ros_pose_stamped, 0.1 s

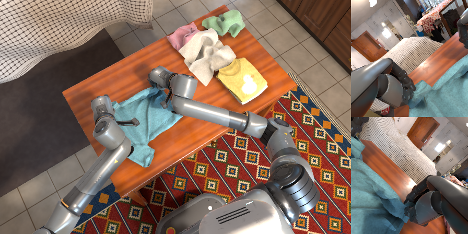R 644 -118 810, 19 4 -98, 95 23 19, 0, tips 17 44 121, 25 59 124, 6 59 124, -13 54 121. L 626 90 855, 26 -4 -96, -96 9 -26, 0, tips 15 -46 120, 24 -53 124, 6 -56 124, -13 -50 121. Base. Camera 143 74 1834, 32 -17 -93, -50 -87 -1
right_pose: {position: {x: 0.6439, y: -0.1176, z: 0.8102}, orientation: {x: 0.614, y: 0.783, z: 0.075, w: 0.061}}
right_gripper: {position: 0.0000}
right_thumb: {thumb_x: 0.0171, thumb_y: 0.0439, thumb_z: 0.1208}
right_index: {index_x: 0.0246, index_y: 0.0587, index_z: 0.1239}
right_middle: {middle_x: 0.0056, middle_y: 0.0586, middle_z: 0.1244}
right_ring: {ring_x: -0.0132, ring_y: 0.0538, ring_z: 0.1210}
left_pose: {position: {x: 0.6258, y: 0.0902, z: 0.8552}, orientation: {x: -0.666, y: 0.733, z: -0.102, w: 0.086}}
left_gripper: {position: 0.0000}
left_thumb: {thumb_x: 0.0147, thumb_y: -0.0461, thumb_z: 0.1200}
left_index: {index_x: 0.0241, index_y: -0.0535, index_z: 0.1237}
left_middle: {middle_x: 0.0056, middle_y: -0.0558, middle_z: 0.1237}
left_ring: {ring_x: -0.0129, ring_y: -0.0505, ring_z: 0.1214}
base: {forward: 0.0000, left: 0.0000, turn_left: 0.000}

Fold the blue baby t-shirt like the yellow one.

right_pose: {position: {x: 0.6361, y: -0.1176, z: 0.8092}, orientation: {x: 0.614, y: 0.783, z: 0.080, w: 0.064}}
right_thumb: {thumb_x: 0.0212, thumb_y: 0.0676, thumb_z: 0.1087}
right_index: {index_x: 0.0236, index_y: 0.0413, index_z: 0.1166}
right_middle: {middle_x: 0.0056, middle_y: 0.0488, middle_z: 0.1200}
right_ring: {ring_x: -0.0133, ring_y: 0.0543, ring_z: 0.1210}
left_pose: {position: {x: 0.6084, y: 0.0900, z: 0.8522}, orientation: {x: -0.676, y: 0.725, z: -0.101, w: 0.087}}
left_thumb: {thumb_x: 0.0205, thumb_y: -0.0679, thumb_z: 0.1085}
left_index: {index_x: 0.0232, index_y: -0.0379, index_z: 0.1165}
left_middle: {middle_x: 0.0056, middle_y: -0.0471, middle_z: 0.1194}
left_ring: {ring_x: -0.0131, ring_y: -0.0512, ring_z: 0.1214}
